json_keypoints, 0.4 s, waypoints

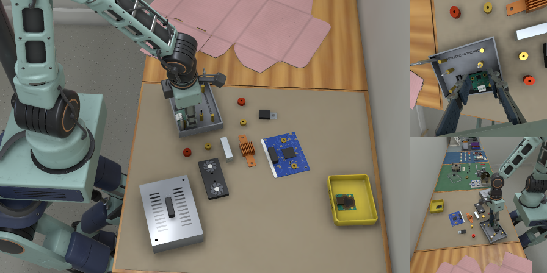R 316 141 34, 2 20 -98, 31 -93 -18, 40. Base. Camera 417 -712 1176, -4 56 -82, 100 6 -1
{"arm": {"points": [313.3, 117.3, 151.3, 306.9, 169.1, 39.2, 325.3, 113.1, 28.3]}, "base": [0.0, 0.0, 0.000]}

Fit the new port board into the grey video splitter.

{"arm": {"points": [312.3, 135.1, 162.4, 305.8, 175.4, 46.3, 322.5, 123.9, 40.3]}, "base": [-0.1, 0.0, 0.000]}
